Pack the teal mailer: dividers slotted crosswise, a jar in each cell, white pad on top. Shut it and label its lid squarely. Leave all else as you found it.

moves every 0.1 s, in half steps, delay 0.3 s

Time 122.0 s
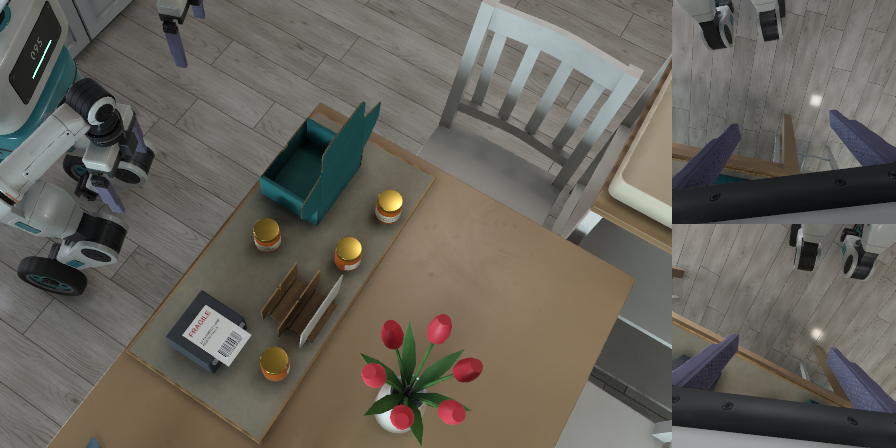C565 R411807413500600500519500598128e359753360 L433806501500600500519500598128e409751571

hold
B503500498
B512500494
B524500488
B535499482
B545499476
B553499472
B559499469
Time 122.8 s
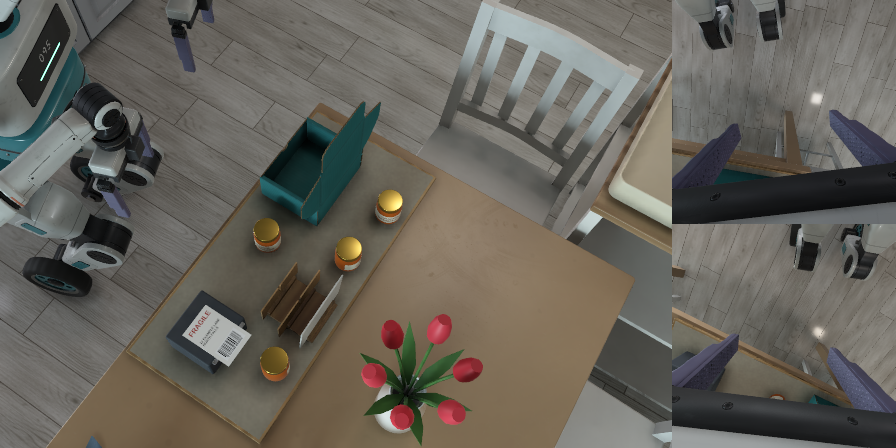C565 R416807410500600500522500598128e362753358 L440806496500600500522500598128e415751568

B562498468
L501500498 B564498467
R498500499 B563498467
B560498469
B554498472
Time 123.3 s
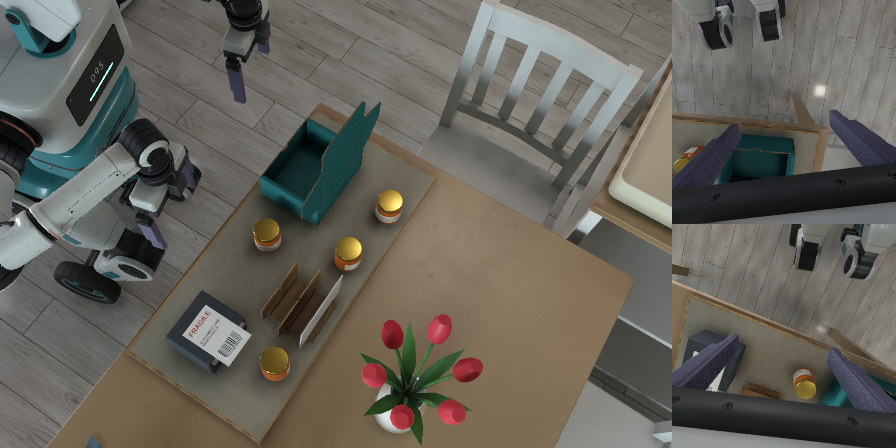C565 R437807392500600500533500594128e377753348 L472806475500600500533500594128e453751550

B546499475
B538499479
B528499485
R500500500 B516500492
hold
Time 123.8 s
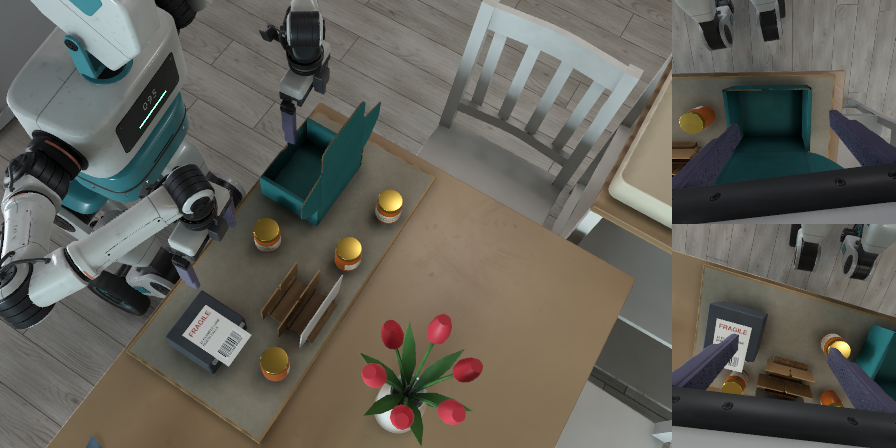C565 R457807371500600500544500590128e393753333 L501806450500600500544500590128e495751524

hold
hold
L500500500
hold
hold
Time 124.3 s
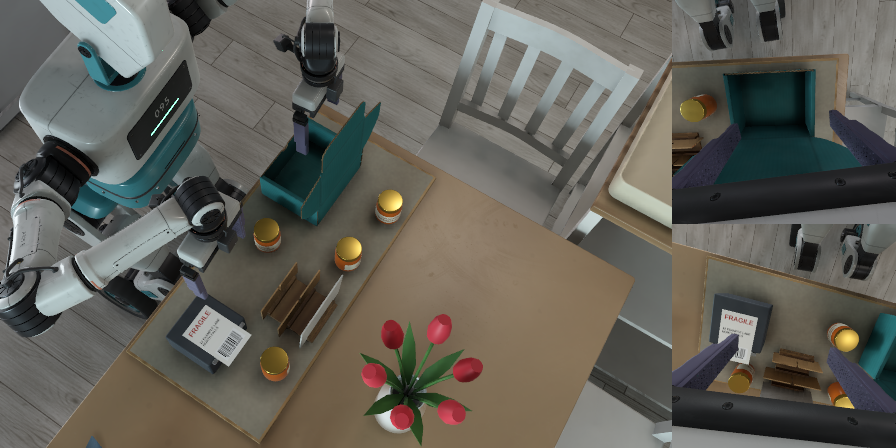C565 R459807369500600500545500589128e395753331 L504806447500600500545500589128e500751520

R510510492508518497500 L485508471500496500500
R521522483517536492460 L469518439500492500460
R527532475524548491460 L462526416500486500460
R530536472527556490460 L459530408497480501460e498488418
R532536473529558494500 L460534405497472503500e494490413
R532536473530558496460 L464534402497464503500e490498412
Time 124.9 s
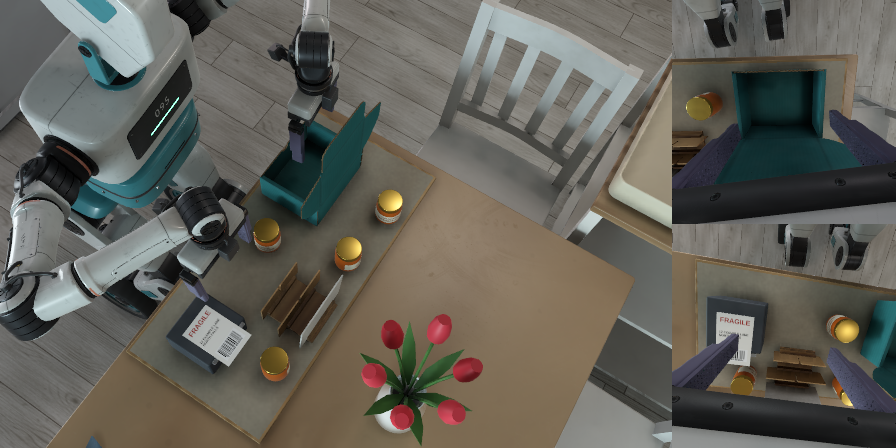C565 R462810366504600508560491579128e392758328 L500809438500600500541500591128e500750510

R535536472532556497460 L468538402497456503460e486504410
R533536471535556501460 L473540402497448503460e483508413
R532536473538554504460 L480540400494440504460e479512416
R532536473537552506460 L488542402495432506460e477518421
R534536474538552509477 L497540411495430506500
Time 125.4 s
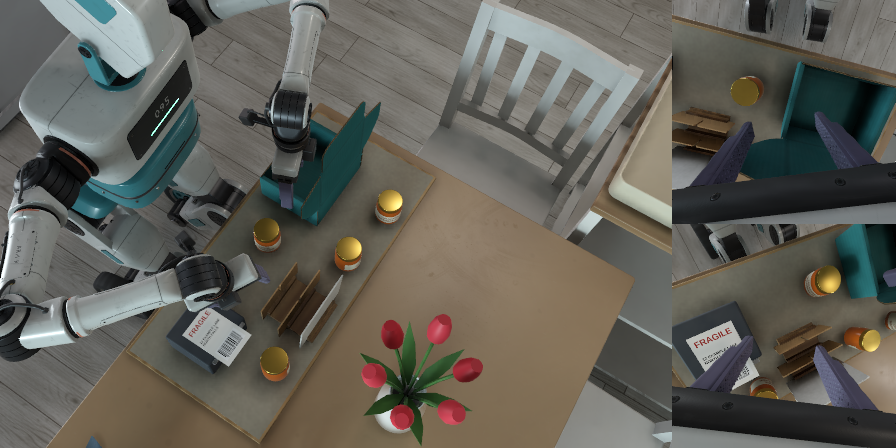C565 R470820359517594528589473536088e386766324 L491817414498600499513501599088e498749490

R535536472541550510500 L502536419495428506460
R533536471542548513500 L509530429497428507475
R532534473542544515500 L513528438498430508500
R528528478535536514500 L516522452497438505500
R521522483528528511500 L514516465497452505500
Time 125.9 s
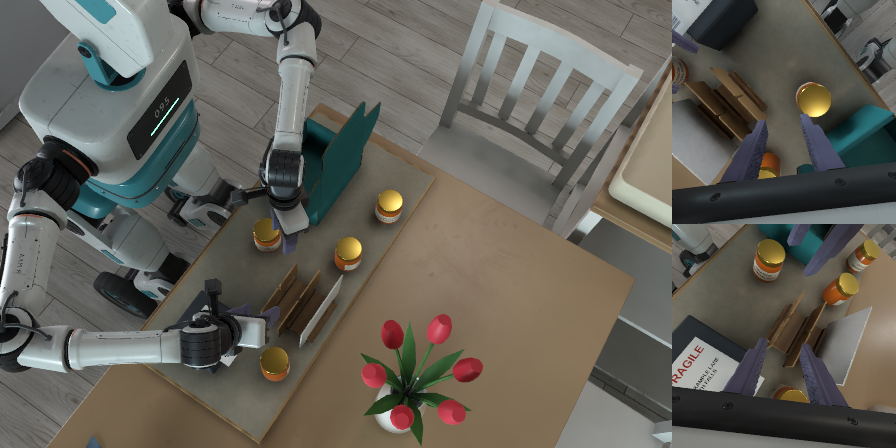C565 R480831351532579552594480473036e384777322 L488829387495600493446503584048e490756464

R512512492517516506500 L507508479497474503500
hold
R500500500
L502498501500500500500
hold
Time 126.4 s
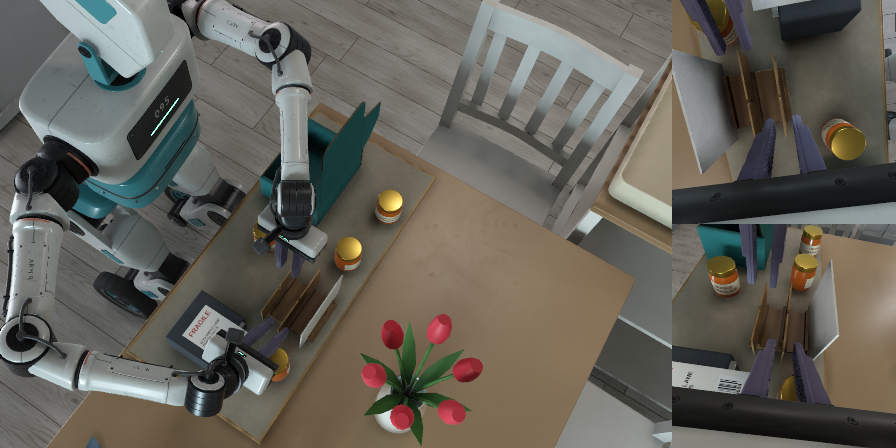C565 R486837346539568562585500447025e387782321 L490834377493599490416499554025e487760458

hold
hold
hold
R509516515e508496502 L498524499
R517532530 L497548497
R521538536 L496556494
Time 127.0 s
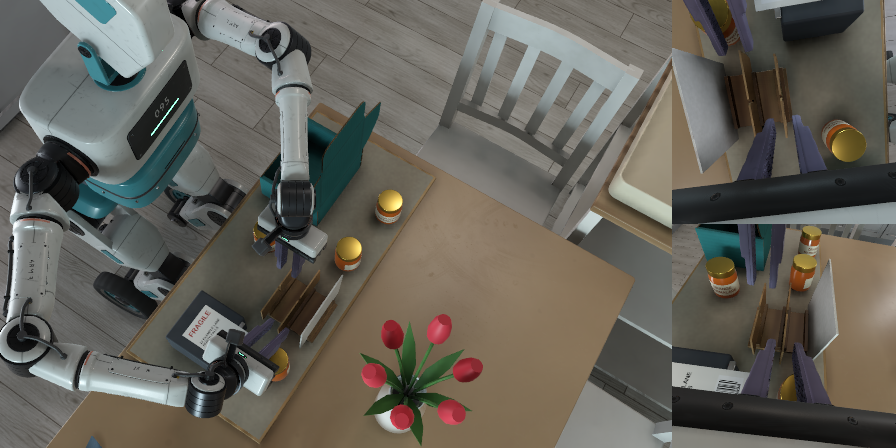C565 R486837346539568562585500447025e387782321 L491834377493599490416500554025e487760458

R519534531499502502475 L495548496500500500475
R511520518 L496528498
hold
L500500500
hold
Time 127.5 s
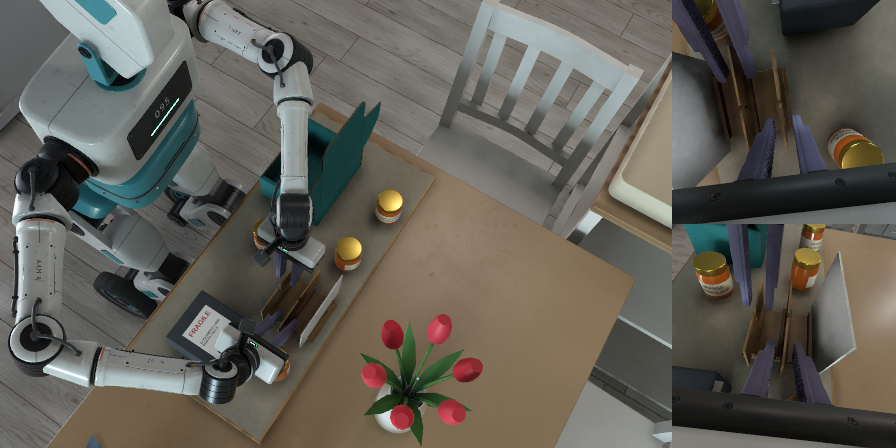C565 R490844353539568562584501446025e391783322 L490845376493599490416500554025e488765457

hold
L500494500
L500470500e493480501
L500440500500498500500
L496418505498490499500
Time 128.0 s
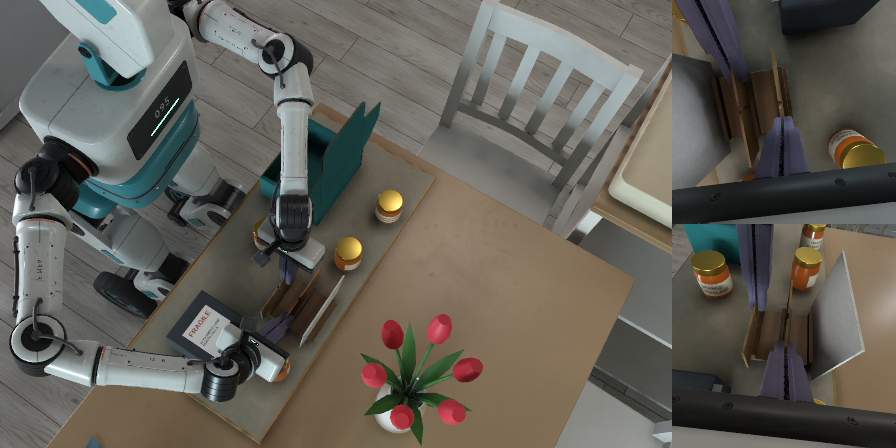C565 R490845354539568561584500446002e391783322 L490845376493599490416500554002e488766457

L492412512497480501500
L485428524493462506500
R500494500 L478450534490442507500
R500466500 L475460539490436508500e501434569
R500434500 L475460539489436510500
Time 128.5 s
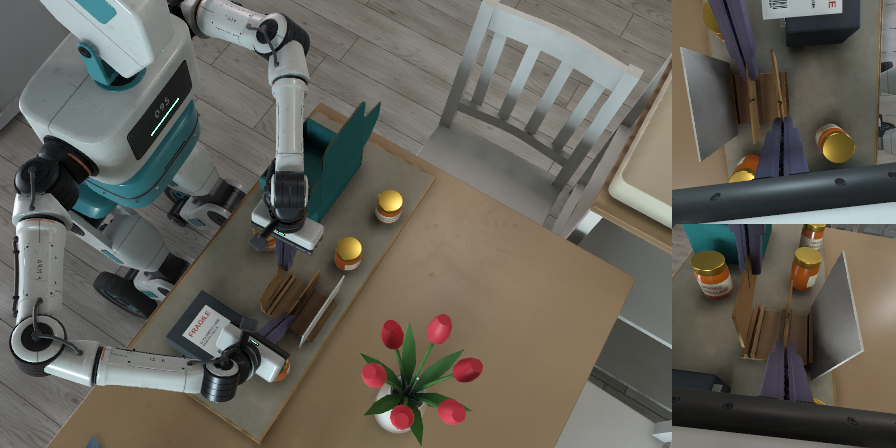C565 R490845354539568562584500446002e391783322 L488827378494599487410501543002e487756460

R497410505507502510500 L476462537487434514500
R492400512516506523500 L476464537488434516500
R491410520526510539500 L475462539488436516500
R487426527535514553500e553468518 L476460537488438516500
R486434531536516561500e556470522 L476462537486438520500e463452562
